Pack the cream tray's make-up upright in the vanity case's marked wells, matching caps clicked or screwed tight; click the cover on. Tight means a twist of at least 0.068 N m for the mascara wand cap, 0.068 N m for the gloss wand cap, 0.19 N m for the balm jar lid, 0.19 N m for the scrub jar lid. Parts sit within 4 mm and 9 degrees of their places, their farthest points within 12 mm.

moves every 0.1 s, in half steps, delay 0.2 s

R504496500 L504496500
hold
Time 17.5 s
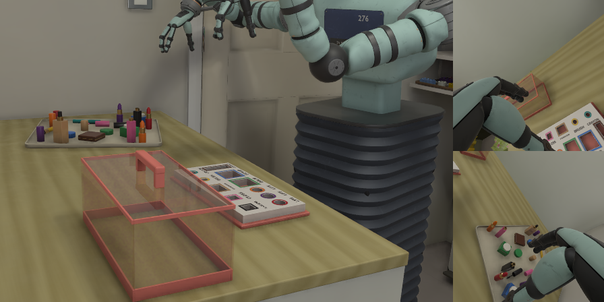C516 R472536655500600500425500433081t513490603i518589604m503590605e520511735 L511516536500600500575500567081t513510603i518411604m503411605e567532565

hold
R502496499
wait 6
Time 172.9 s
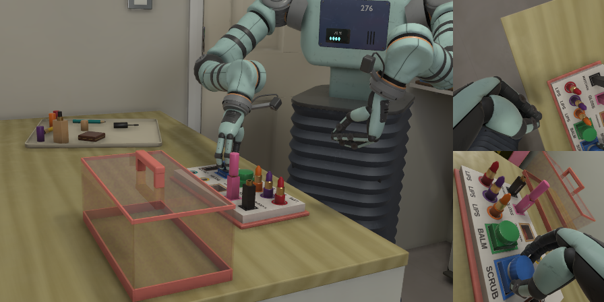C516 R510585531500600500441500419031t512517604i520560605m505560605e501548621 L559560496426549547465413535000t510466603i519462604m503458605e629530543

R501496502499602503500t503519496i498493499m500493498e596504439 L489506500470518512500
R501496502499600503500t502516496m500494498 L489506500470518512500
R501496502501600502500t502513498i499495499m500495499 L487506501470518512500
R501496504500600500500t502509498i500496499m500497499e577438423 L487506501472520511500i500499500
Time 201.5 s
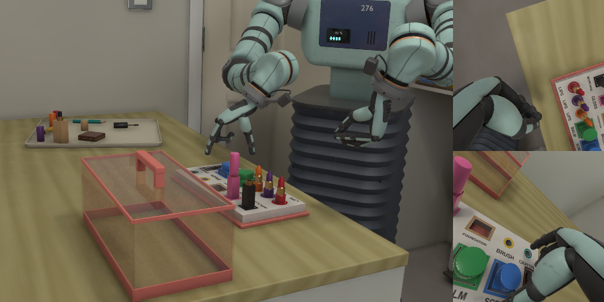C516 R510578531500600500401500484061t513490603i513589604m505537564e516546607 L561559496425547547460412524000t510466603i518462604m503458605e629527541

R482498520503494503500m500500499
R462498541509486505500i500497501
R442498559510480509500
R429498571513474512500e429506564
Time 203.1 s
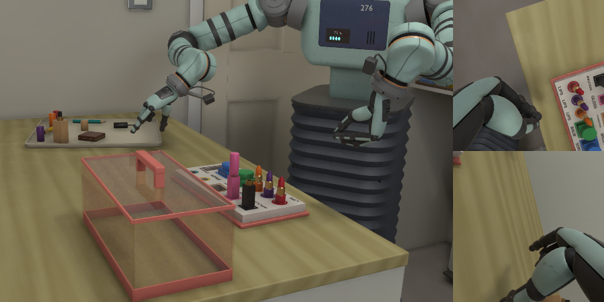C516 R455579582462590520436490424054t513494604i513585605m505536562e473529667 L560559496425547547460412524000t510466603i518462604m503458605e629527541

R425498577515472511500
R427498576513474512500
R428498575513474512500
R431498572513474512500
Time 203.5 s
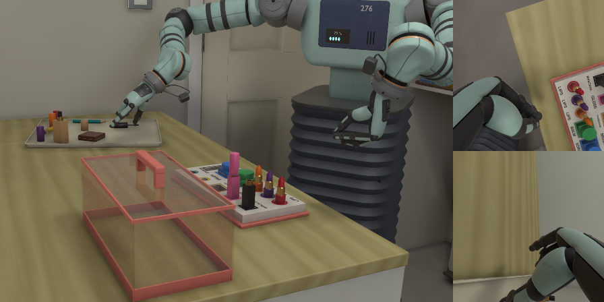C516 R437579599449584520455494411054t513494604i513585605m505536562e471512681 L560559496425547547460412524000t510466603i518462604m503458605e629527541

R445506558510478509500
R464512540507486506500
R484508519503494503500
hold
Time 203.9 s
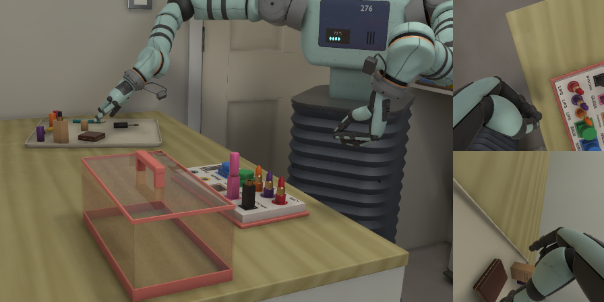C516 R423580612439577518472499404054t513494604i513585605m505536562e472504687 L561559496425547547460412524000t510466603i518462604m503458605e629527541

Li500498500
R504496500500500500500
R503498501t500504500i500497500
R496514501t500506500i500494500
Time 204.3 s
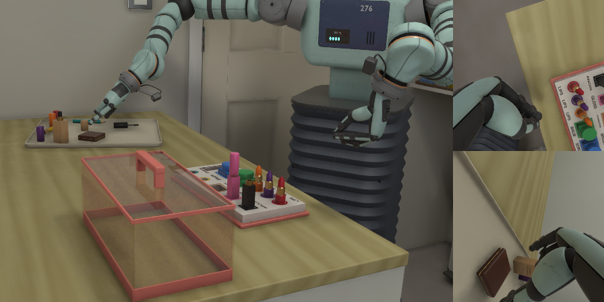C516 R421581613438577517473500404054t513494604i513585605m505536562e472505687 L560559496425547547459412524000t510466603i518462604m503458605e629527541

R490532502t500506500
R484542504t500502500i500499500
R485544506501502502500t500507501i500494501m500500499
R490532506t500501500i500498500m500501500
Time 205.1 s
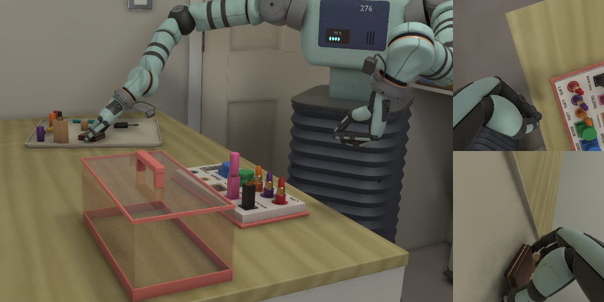C516 R417594614438576518472500404043t513501604i513577605m505537563e473516685 L560559496425547547459412524000t510466603i518462604m503458605e629527541

hold
hold
hold
R502494499
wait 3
R503496501498502501500t500504500i500494500
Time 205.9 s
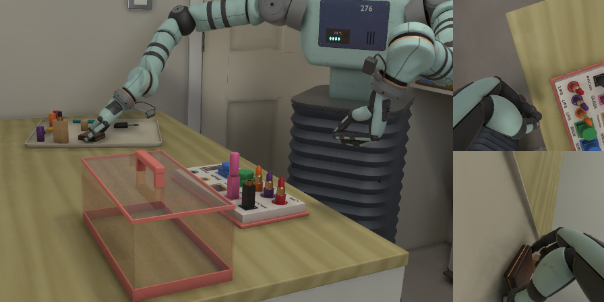C516 R417594614438576518472500404043t513501605i513577605m505537563e472516685 L560559496425547547459412524000t510466603i518462604m503458605e629527541

R503496501496502501500
R504496500498500501500t500504500i500494500
R503496501502498499500t500504500i500495500
R503496501i500495500
Rt500501500i500497500m500500499
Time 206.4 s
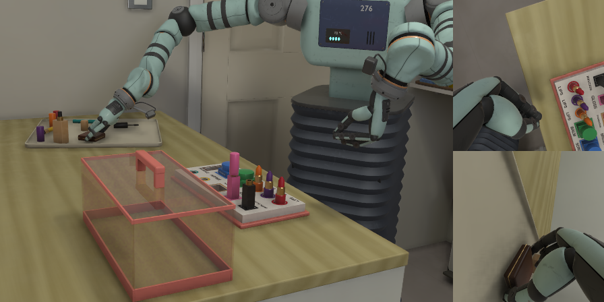C516 R417594614438576518472499404037t513504605i513572605m505537563e473516685 L560559496425547547459412524000t510466603i518461604m503458605e629527541

Rt500506500i500493500m500500497
hold
R503492501t500508500i500493500m500500497
R506474498499500498500m500500497
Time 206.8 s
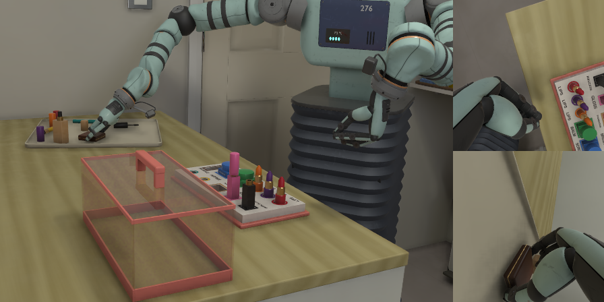C516 R417594614438576518472500404036t513505605i513570605m505537561e473516685 L560559496425547547459412524000t510466603i518461604m503458605e629527541

R512454493496502495500
R531458475489506487500m500500497
R552472458483510479500e496488489
R560482451480512476500e495500483 Li500499500
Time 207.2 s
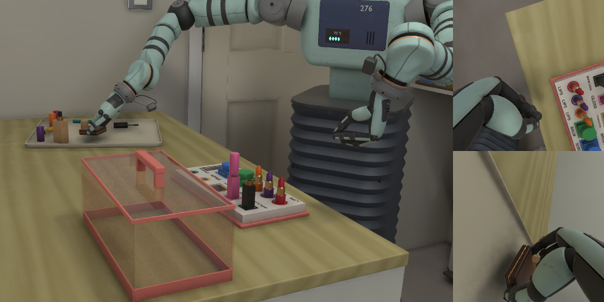C516 R420587611442580516470497405035t513505605i512570605m505537557e472511685 L560559496425547547459412524000t510466603i518461604m503458605e629527541

R560486451479512474500m500500498
R560490451479512474500
R560488451479512474500
R560488451479512474500
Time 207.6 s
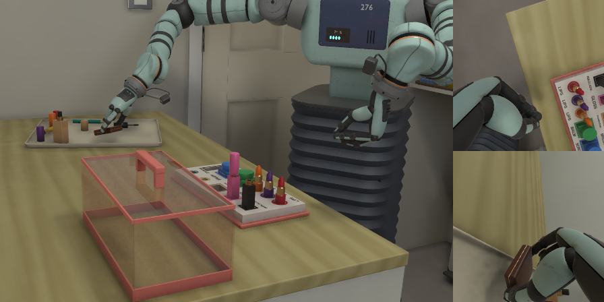C516 R434585600461592507460490409035t513505605i512570605m505537555e471512683 L560559496425547547459412524000t510466603i518462604m503458605e628526542

R562488450479512474500
R561488453479512474500
R558488451477512475500
R560490451477512475500
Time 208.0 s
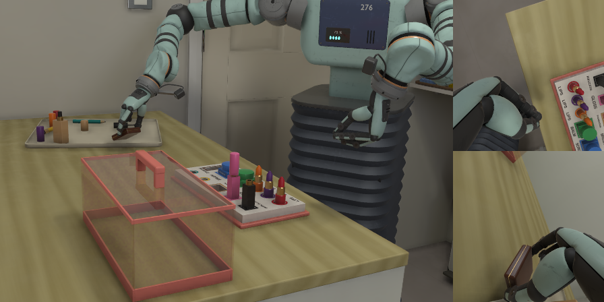C516 R448584589480598495449486415035t513505605i512570605m505537555e472516680 L560559496425547547459412524000t510466603i518462604m503458605e628526542

R561488453480512476500
R561488453480512476500e504536477
R560490451479512474500e508542476
R561492453479512474500e512546476
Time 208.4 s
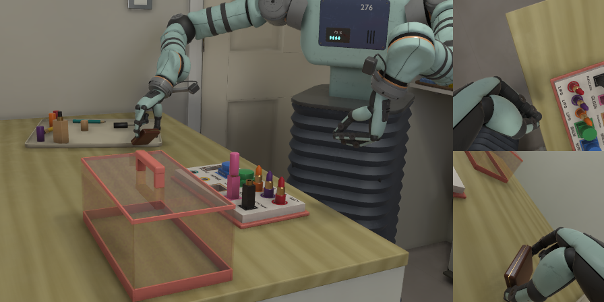C516 R461582577498598481438484423035t512505605i512570605m505537555e473524676 L560559496425547547459412524000t510466603i518462604m503458605e629527541

R561490453477512475500e514546475
R561490453477512475500
R561490453479512474500 Li501498500
R561490453480512476500
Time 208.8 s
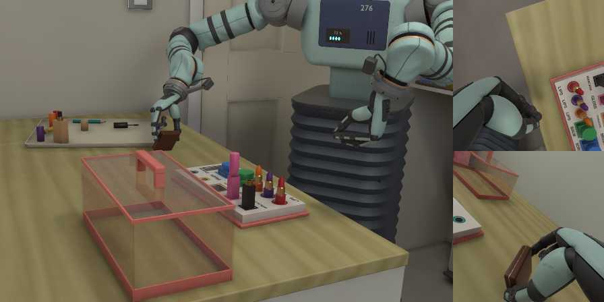C516 R475581566516592465428486432035t512505605i512570605m505537555e476535671 L560559496425547547459412524000t510466603i518462604m503458605e629527541

R563492452480514476500
R562492450477514475500
R561492453477512475500
R562494454480512476500
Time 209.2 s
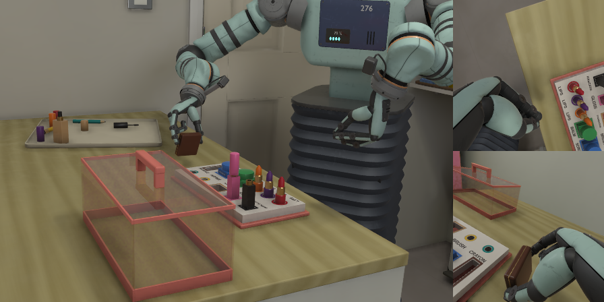C516 R489579554528581449419492442035t512505605i512570605m505537554e483548665 L560559496425547547459412524000t510466603i518462604m503458605e629527541

R558494456480512478500e546546465
R544502465484508481500
R532508477489506487500
R517506489493504494500
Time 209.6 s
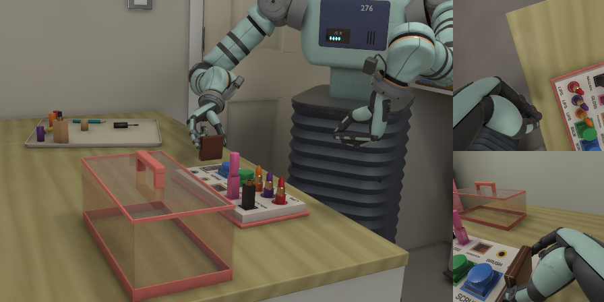C516 R501579544537567436414499449035t512505605i512570605m505537554e493558658 L561559496425547547460412524000t510466603i518462604m503458605e629527541

hold
hold
hold
hold
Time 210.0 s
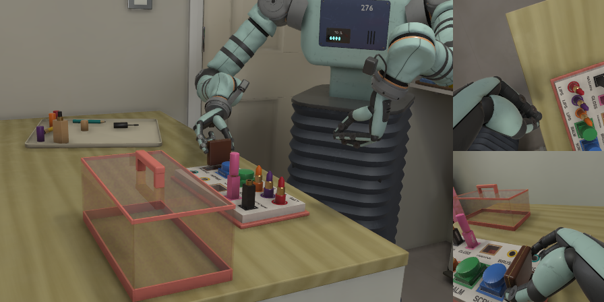C516 R503580543538564433413500451035t512505605i512570605m505537554e496560657 L561559496425547547460412524000t510466603i518462604m503458605e629527541

Li500498500
R501498502
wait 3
R500496504497500499500
R498498505
R500500504497500499500
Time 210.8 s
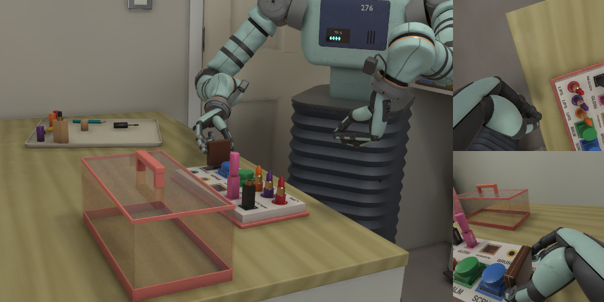C516 R503580543538564433413500451035t512505605i512570605m505537554e496560658 L561559496425547547460412524000t510466603i518462604m503458605e629527541

hold
R501500502
hold
R503500501
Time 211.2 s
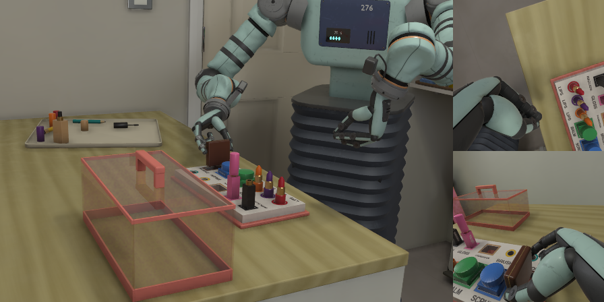C516 R502581543538563432413500451035t512505605i512570605m505537554e496561658 L561559496425547547460412524000t510466603i518462604m503458605e629527541

hold
hold
hold
R501496502504500505500t499507500i501492500m500501500
R501498502507500508500
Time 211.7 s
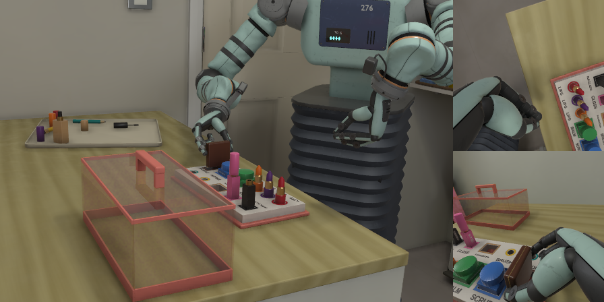C516 R503581543538563432413500451035t512505605i512570605m505537554e496561658 L561559496425547547460412524000t510466603i518462604m503458605e629527541

R503504501
R503510501
R501506502501500502500
hold
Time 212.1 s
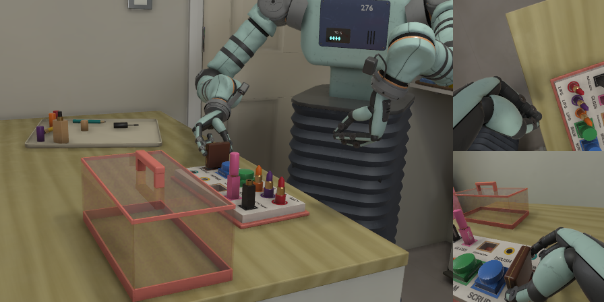C516 R503582543536566434413499451036t511505604i513570606m505538554e496561657 L561559496425547547460412524000t510466603i518462604m503458605e629527541

hold
R501500502
R500504500t502507500i501493499
R503508501
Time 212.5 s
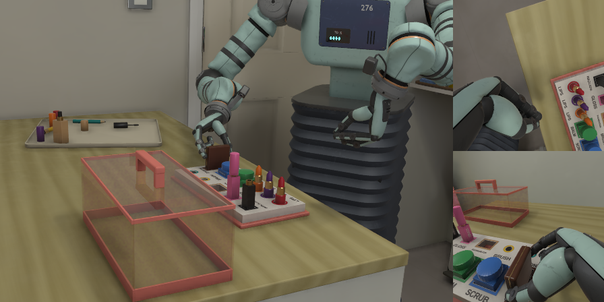C516 R502583543536567435413498451036t511505604i513569606m505538554e497561658 L561559496425547547460412524000t510466603i518462604m503458605e629527541

R503512501
R501508502
hold
hold
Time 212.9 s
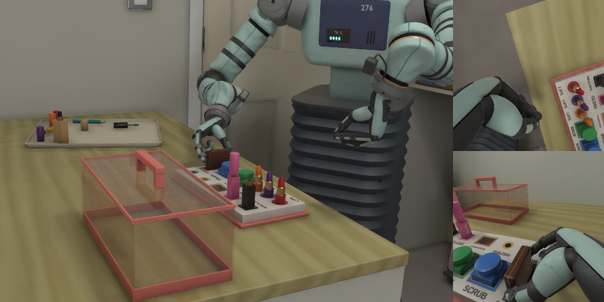C516 R502586543536567435413498451036t512505605i513569605m505538554e497562658 L561559496425547547460412524000t510466603i518461604m503458605e629527541

hold
Rt500504500i500497500
R501494502t500499500i500499500
Ri500501500
R501494502t500498500i500502500
R501494504t500498500i500503500
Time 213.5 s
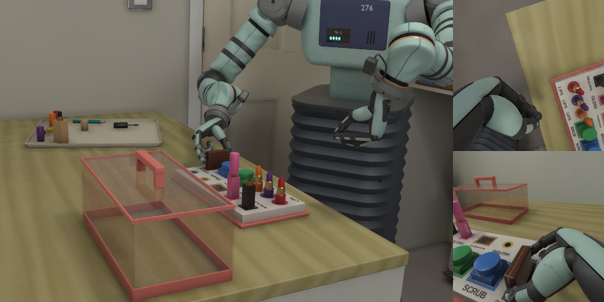C516 R502586543536567435413498451037t512504604i513570605m505538554e497562658 L561559496425547547460412524000t510466603i518461604m503458605e629527541

R500492504t500497500i500503500
R496476512i500505500m500499503 Li500499500
R490458523500502500500t501499500m500500505e478484515
R476450542500510500500i500503500m500499506e477484530
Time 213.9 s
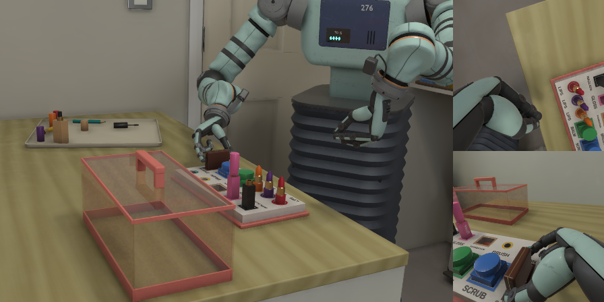C516 R502585544536567435413498451042t512501604i513573605m505538555e496561659 L561559496425547547460412524000t510466603i518461604m503458605e629527541

R463452560502518499500
R454470569502528499500m500500503
R449490574502534499500
R447500574504538499500e523512549
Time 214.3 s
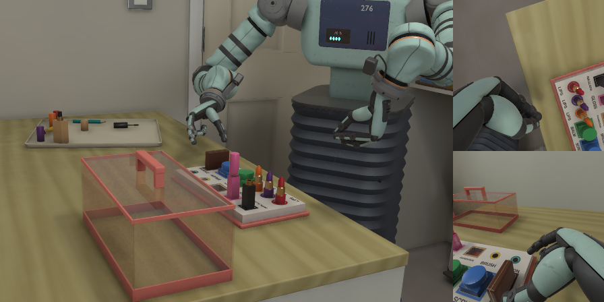C516 R495575554529567432408499460043t513501604i513577605m505536561e494559668 L561559496425547547460412524000t510466603i518462604m503458605e629527541

R447502574504540500500e524510544
R447502574504538500500
R446502575504538500500
R447502572503538501500
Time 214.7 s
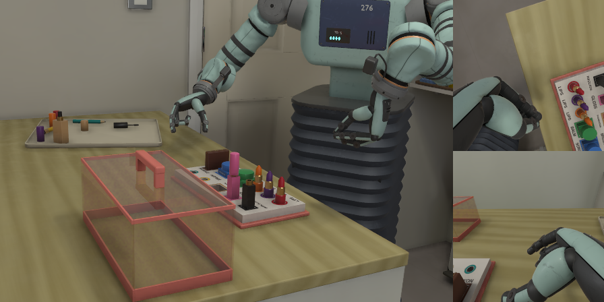C516 R482575570510568428401500487044t513501604i513577605m505537562e499561679 L561559496425547547460412524000t510466603i518462604m503458605e628526541

R447502572502540499500e525512527
R446502575504540499500e521510522
R447502574504538500500e526510516
R447500572504538500500e526510511
